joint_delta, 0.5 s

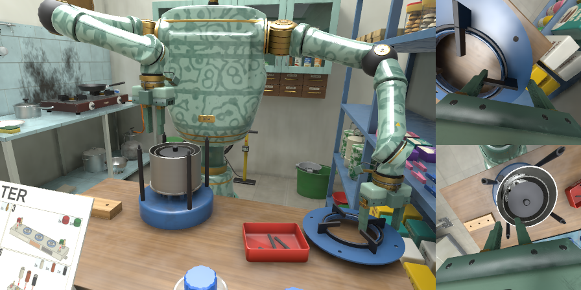R joints 101 33 -112 125 -119 86 -100, 339 -115 265, 1 0 -100, 24 97 0, 28. L joints 72 65 -119 75 103 -46 40, 380 514 42, 4 3 -100, -27 96 2, 85. Torso joints 453. Base. Camera 1066 170 463, -94 -13 -30, -14 99 2

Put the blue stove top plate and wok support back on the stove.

R581724431524525511285500 L643579485746422349696494 T501 B500500500
